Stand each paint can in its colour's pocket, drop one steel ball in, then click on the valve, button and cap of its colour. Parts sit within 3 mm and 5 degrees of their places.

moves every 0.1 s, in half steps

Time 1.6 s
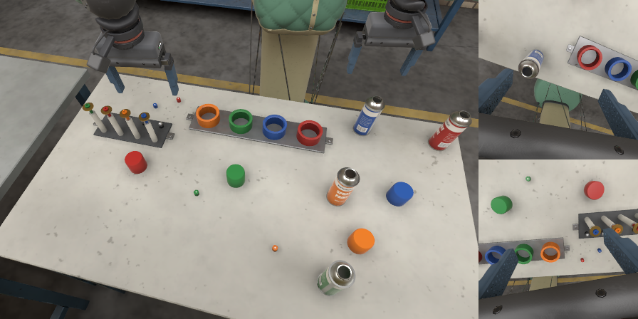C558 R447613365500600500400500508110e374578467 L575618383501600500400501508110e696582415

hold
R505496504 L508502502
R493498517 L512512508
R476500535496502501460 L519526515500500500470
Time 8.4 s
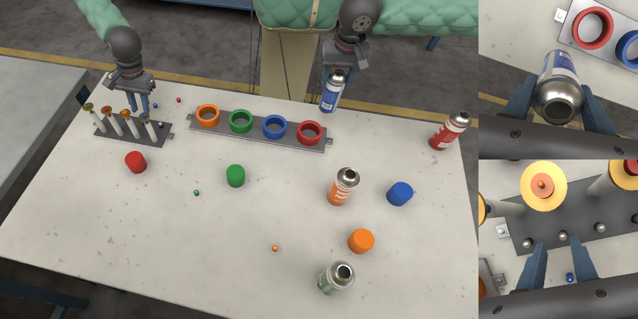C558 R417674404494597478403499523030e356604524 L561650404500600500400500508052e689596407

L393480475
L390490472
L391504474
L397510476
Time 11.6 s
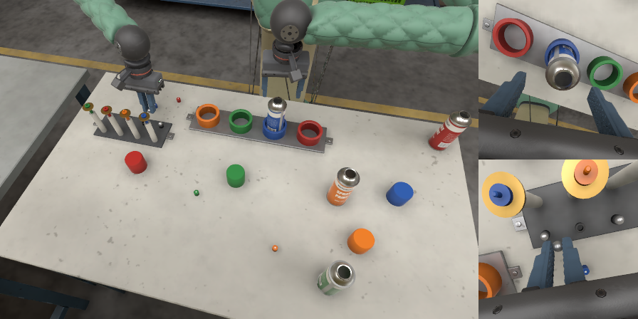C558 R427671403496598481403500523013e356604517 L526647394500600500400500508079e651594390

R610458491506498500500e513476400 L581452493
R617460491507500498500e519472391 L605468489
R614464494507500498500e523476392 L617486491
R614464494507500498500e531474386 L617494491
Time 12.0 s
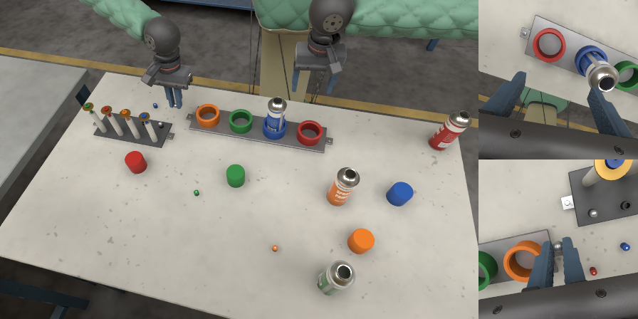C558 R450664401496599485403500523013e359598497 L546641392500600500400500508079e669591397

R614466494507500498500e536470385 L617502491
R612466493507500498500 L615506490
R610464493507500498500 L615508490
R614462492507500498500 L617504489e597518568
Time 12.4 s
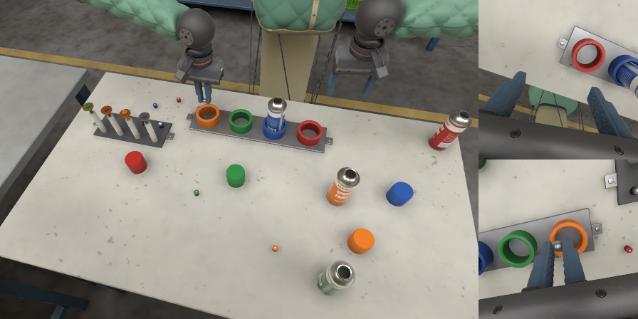C558 R473657399498599490403500523013e367592475 L570643390500600500400500508079e691594410

R614464492506500500500 L617506489e594512573
R614464492506500500500 L619506491e588510578
R614466494505500497500 L619508491
R614462492505500497500e578468397 L617504489
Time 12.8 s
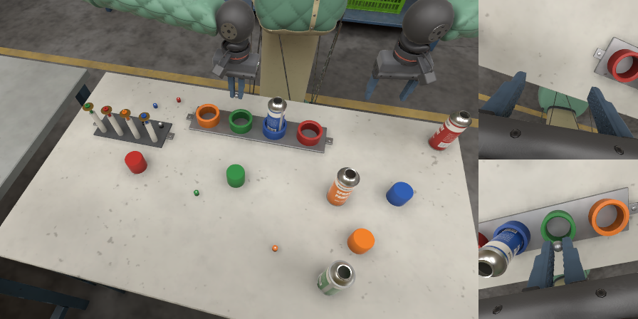C558 R496650397498600494403500523013e380586453 L594645387500600500400500508079e711596427

R610464493507500498500e581468402 L615506490
R610466493507500498500e586472405 L617506489
R599478494505500497500e580484418 L617506491
R582490496505500497500 L615506490
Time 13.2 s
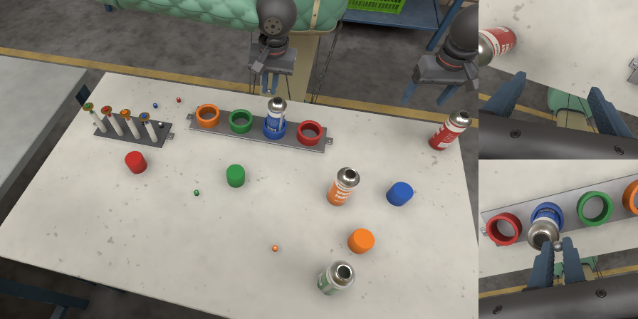C558 R518645395499600499403499523013e397579435 L618647384500600500400500508079e726599446

R549504497 L611504489
R522516502 L611504489
R503512503 L600502492
L587502493
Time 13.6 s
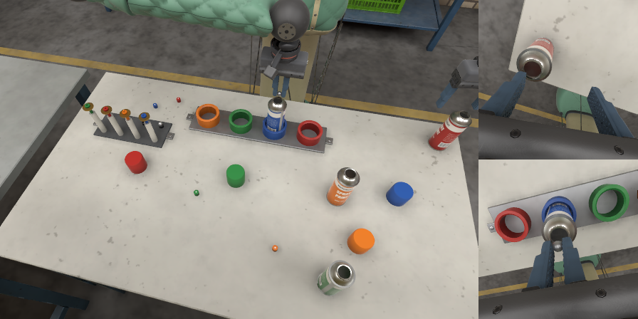C558 R523648395500600500403500523013e402580430 L641648382500600500400500508079e735602463

L564502495
L540500497
hold
L502498501
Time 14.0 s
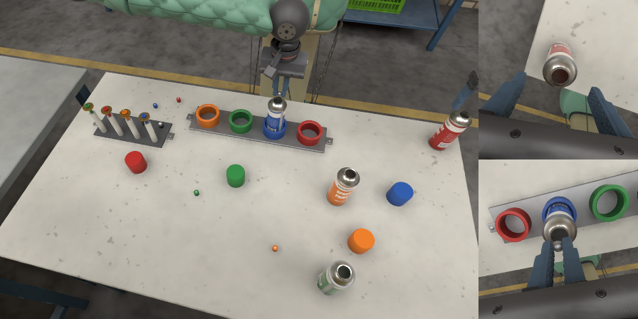C558 R523647395500600500403500523013e402580430 L648649381500600500400500508079e738603470

hold
hold
hold
L499496504
R497498503 L497496503
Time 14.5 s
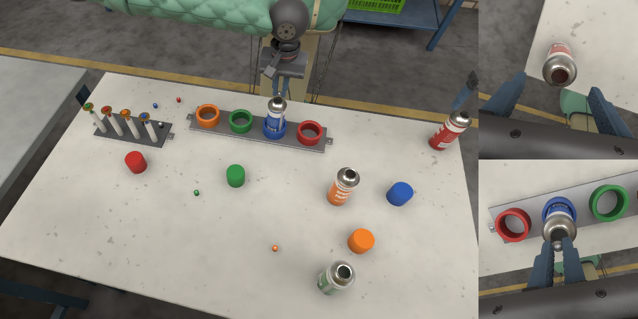C558 R523647395500600500403500523013e402580430 L648649381500600500400500508079e738603470

R495498503 L495494505
hold
hold
hold
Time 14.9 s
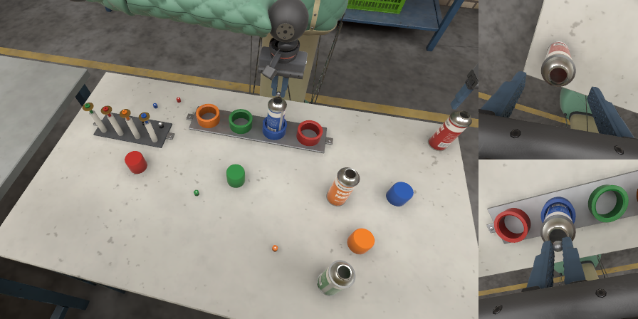C558 R522648395500600500403500523013e402581430 L648649381500600500400500508079e738603469

R499506504 L498510501e498496493
R499516504 L498526499
R497520503 L498542499
R498516501 L499556502
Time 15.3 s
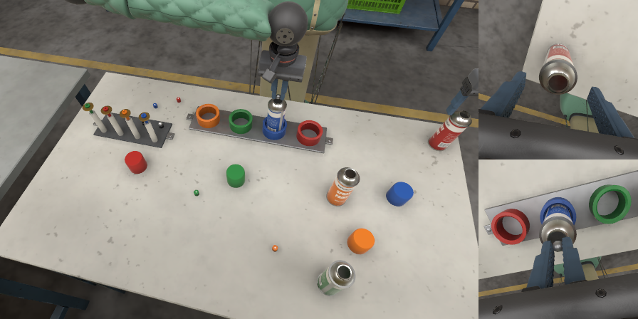C558 R522651395500600500403500523013e402582430 L648655381500600500400500508079e738603469

L499560502
L499556502
L497540503
L497526503
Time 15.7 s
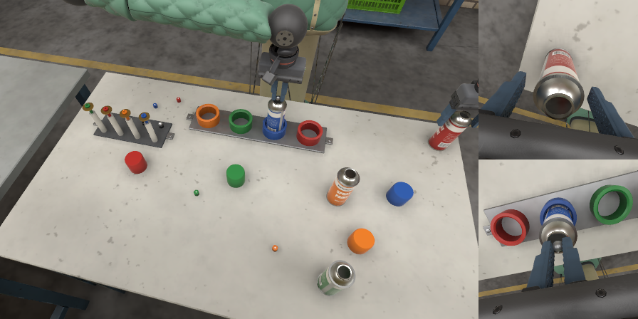C558 R523652395500600500403500523013e402583430 L648666381500600500400500508079e738606469

hold
hold
hold
R499498502500500500513 L499498502500500500460
hold
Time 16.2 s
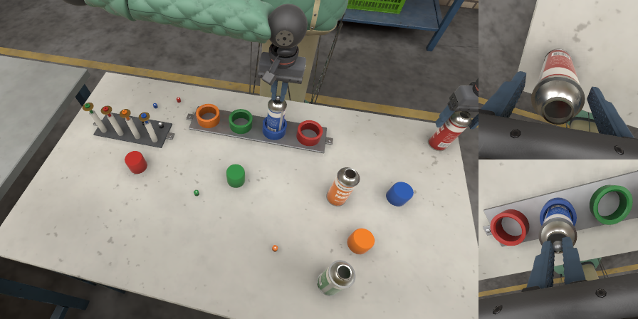C558 R523652395500600500403500523013e402583429 L648667381500600500400500508079e738606469

hold
R497498503
hold
hold
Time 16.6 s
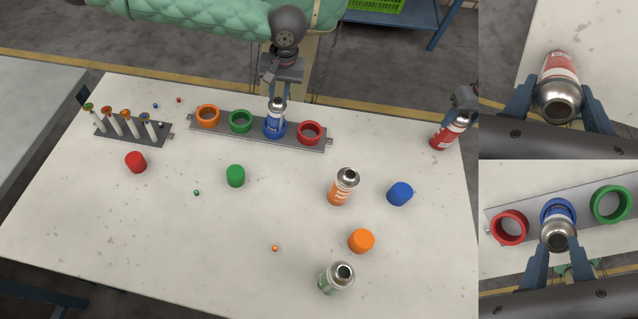C558 R522652395500600500403500523026e402583430 L648668381500600500400500508053e738606469

R498490501 L497486503
R493476502 L497468503
R473470501 L491442502
R438474498e460496539 L481420503
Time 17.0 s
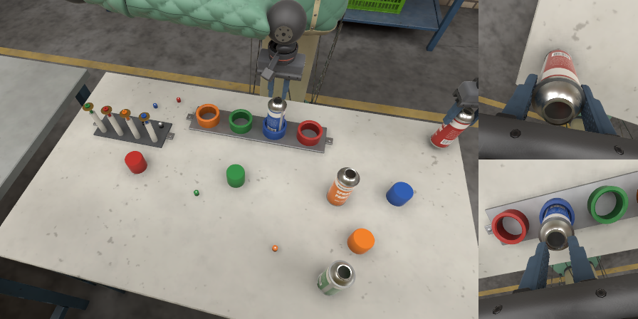C558 R521648395500600500403500523026e400582431 L648662381500600500400500508053e738605469

R406484495e442504559 L455414506
R386490494e430514574 L423424508e476478437
R378498491e429522578 L400446510e460480420
R376500491e435522580 L388466509500500500500e450484410
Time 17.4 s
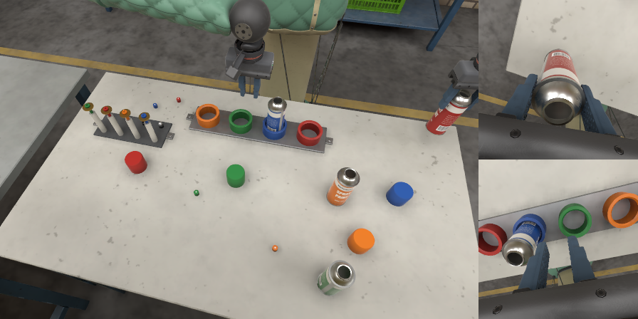C558 R499646393500600500403500523026e385583447 L634647382500600500400500508053e733601459

R382500492e441520577 L385484510e444490408
R382498492e447520579 L385496510e443494406
R382496492e452520578 L385500512e433496403
R380496492e457522575 L383504511e427498403
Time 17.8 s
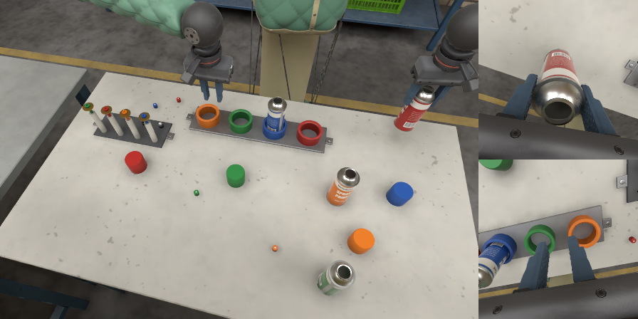C558 R475647391500600500403500523026e373587466 L610646384500600500400500508053e723598441

R380496492e461522572 L381506511e421500402
R380498492e467518568 L381508511e418502407
R380498492 L383508511e409504407
R380498492 L385508512e406500412
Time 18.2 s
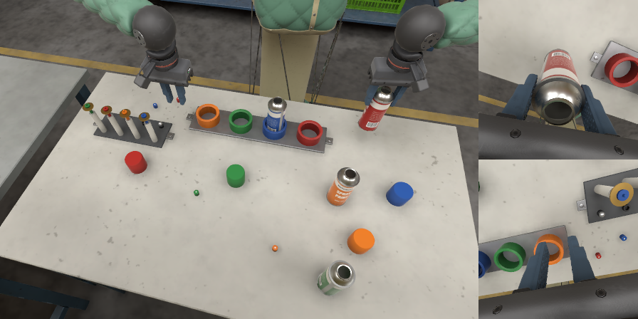C558 R450647389501600500403501523026e364591483 L586648386500600500400500508053e706598422

R388502492e482518549 L385508512
R400510493e487512538 L385508510
R427514494 L392506508
R459522499 L404510511
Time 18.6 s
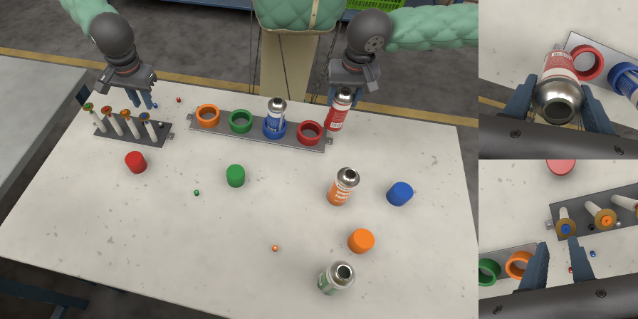C558 R429649387501600500403501523026e361594494 L562651387501600500400501508053e686597406

R485516500 L421504507
L451502505
L474500505
hold
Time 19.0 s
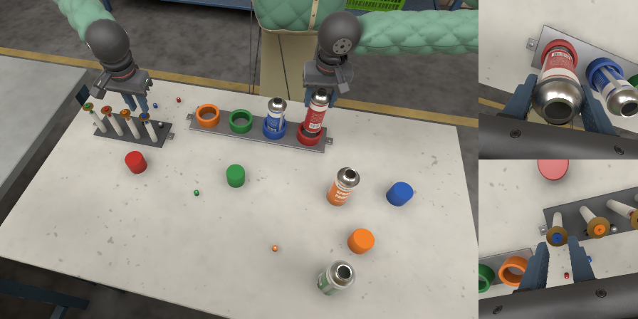C558 R426652387500600500403500523026e360595495 L549652388500600500400500508053e675597399

hold
hold
hold
hold
hold
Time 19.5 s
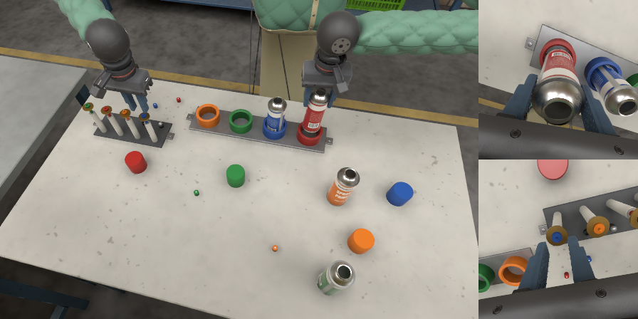C558 R426652387500600500403500523026e360595495 L549652388500600500400500508053e675597399

R506496500 L504498501
L506498502
hold
hold
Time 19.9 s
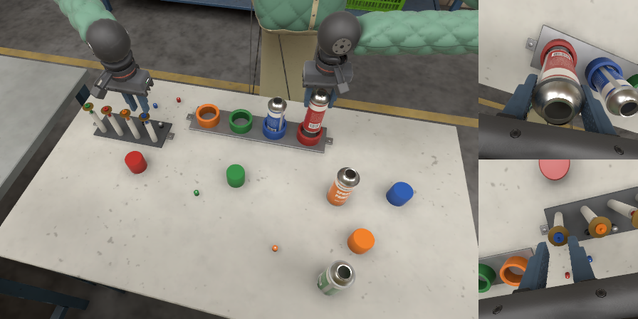C558 R427652387500600500403500523026e360595495 L549652388500600500400500508053e675598399

hold
R501514502 L501508502
R503530503 L501520502
R503534503 L502532501
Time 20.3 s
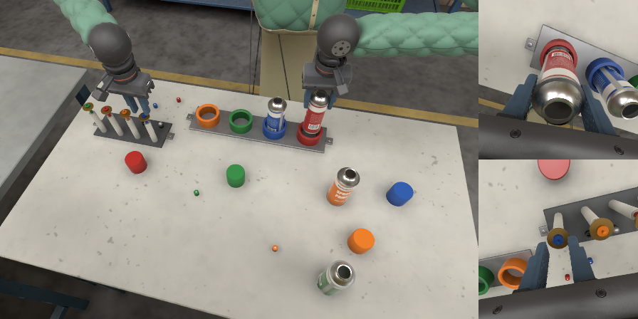C558 R427655387500600500403500523026e360596495 L549654388500600500400500508053e675599399

R501526502 L502538501
R501514502 L503540503
L503540503
L501528502
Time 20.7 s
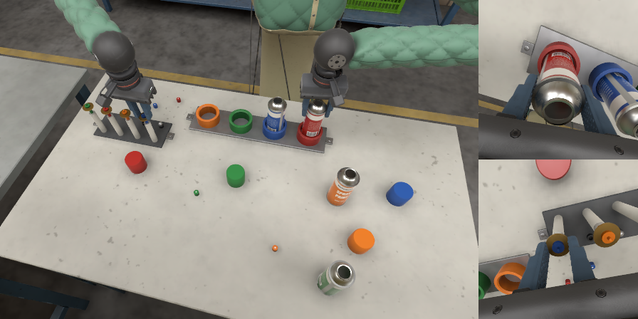C558 R427659387500600500403500523026e360597495 L549662388500600500400500508053e675604399

L501520502
hold
hold
hold
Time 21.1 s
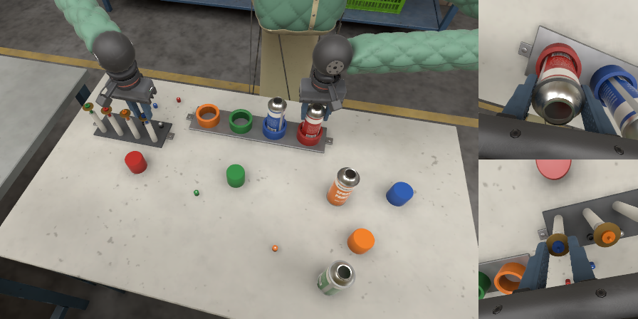C558 R427659387500600500403500523026e360597495 L549665388500600500400500508053e675605399

R501498502500500500474 L502498501500500500523
hold
hold
hold
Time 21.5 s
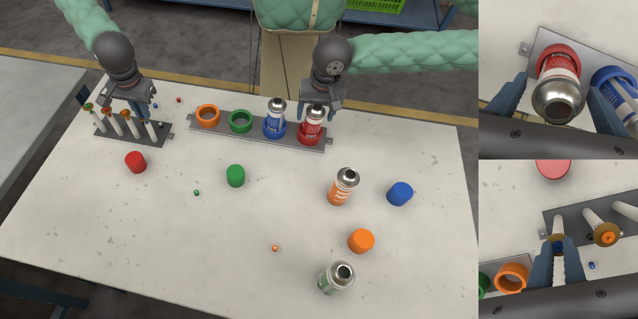C558 R427659387500600500403500523014e360597495 L549666388500600500400500508076e675605399

R504490501 L501488502
R504474501 L501472502
R502444501 L503446503
R501414502 L503420503e494460498
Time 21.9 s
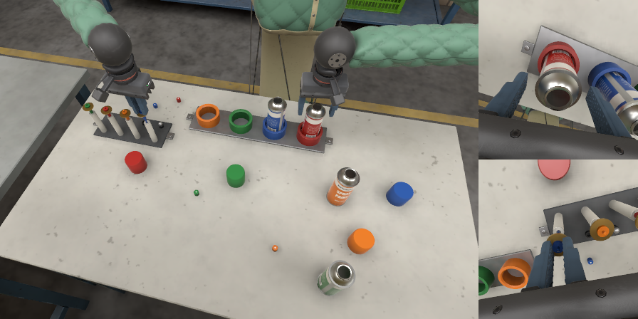C558 R427652386500600500403500523014e360596495 L549658388500600500400500508076e675603399

R503394503 L502410492500500500504e490452497
R503386503 L502418476
R514392502e508470477 L502438449
R532404503e513466466 L502458418
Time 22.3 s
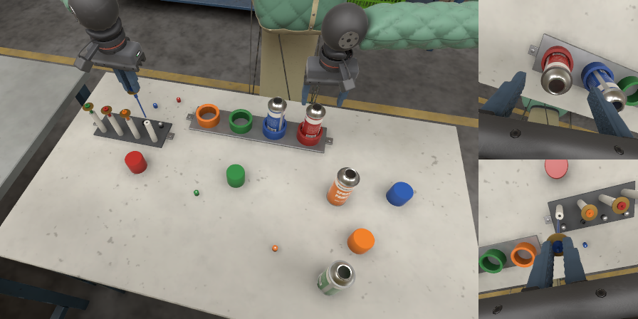C558 R428630387500600500403500523013e361591494 L549643381500600500400500508080e674594399

R557418505e515466459 L503476397
R581440508e521470448 L504492393
R601456511e525468438 L503500391
R611470512e529470431 L503506389
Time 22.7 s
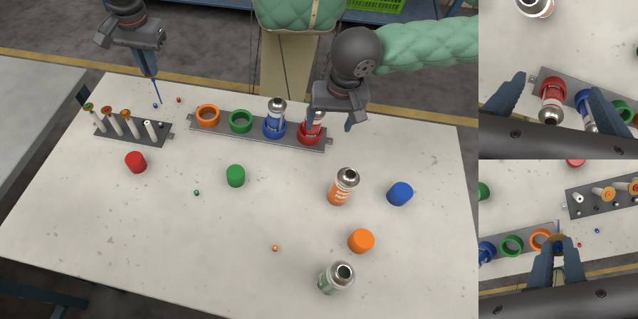C558 R445619388500600500403500523013e364584485 L549642358500600501400500508080e670593397

R613482512e532474428 L503506391
R615492513e535478425 L503508391
R613498512e540478424 L500508392
R615502513e545478419 L501506390
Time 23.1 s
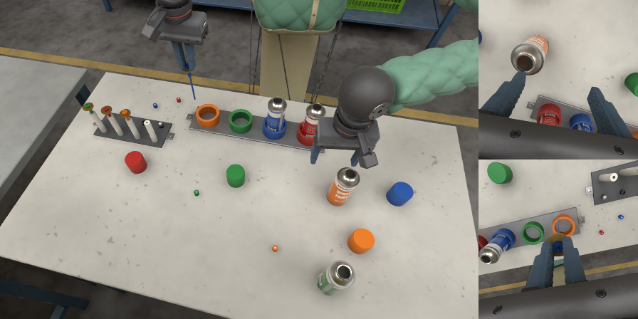C558 R468618390500600500403500523013e371578472 L549644335500600501400500508080e663594394

R613504512e547480420 L503506391
R615504513e552482417 L503506389
R613506512e556482418 L501508390
R615506513e563480416 L501508390
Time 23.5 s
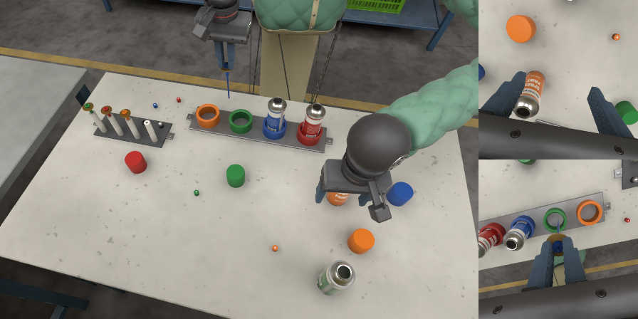C558 R491620392500600500403500523013e381573457 L549646312500600501400500508080e652595390

R611504512e566484417 L502506393
R613504512e573484416 L503506391
R609504511e574486421 L501508397
R597502510e567488431 L500506409
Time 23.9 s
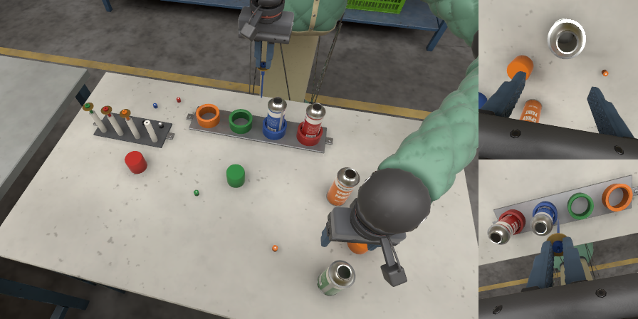C558 R513622394500600500403500523013e395568441 L549648289500600501400500508080e636596386

R574500510e554494446 L503504430
R549498509 L502500455
R528498505 L502500478
R514498504
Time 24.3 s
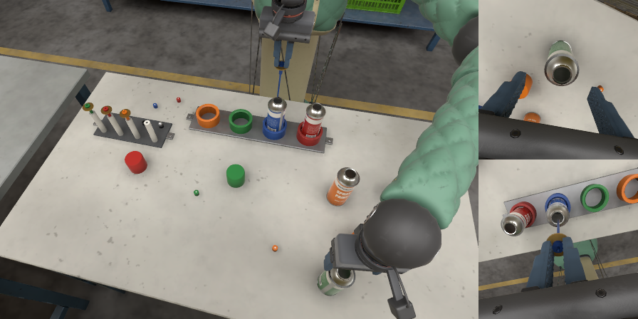C558 R522622395500600500403500523013e403566434 L550649280500600501400500508080e625596384

L502498501
hold
hold
R503516503 L500510500
R503536503 L496524499
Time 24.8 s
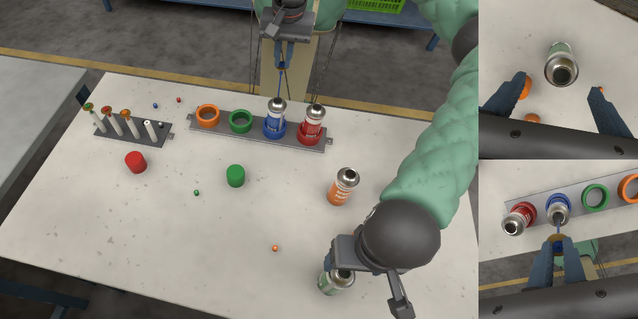C558 R522623395500600500403500523013e403566433 L549649280500600500400500508080e624597384

R504564501 L494544498
R502582501e503546482 L496556499
R501592502e503548482 L499564502
R503584503e505546483 L503556503
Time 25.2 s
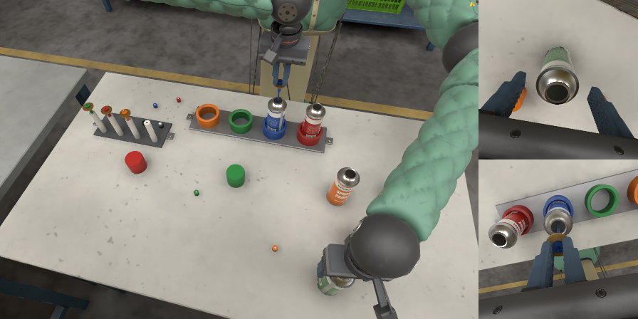C558 R522639395500600500403500523013e403574431 L548661279500600500400500508080e622603384

R503566503 L503538505
R503552505 L503526505499500502460
R501538502 L501508504
R501532502
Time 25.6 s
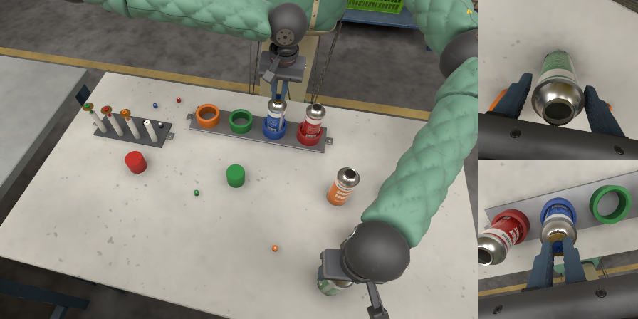C558 R522652395500600500403500523013e403580429 L548667279500600500400500508054e623606384

R501526502 L501496502
R501528502
R501530502
L502500501
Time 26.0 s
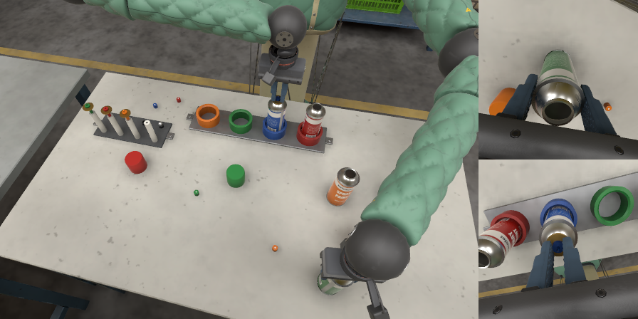C558 R522652395500600499403500523014e403581429 L548667280500600500400500508052e622606384

hold
hold
R501514502 L502478501
R501500502502500501517 L501460504
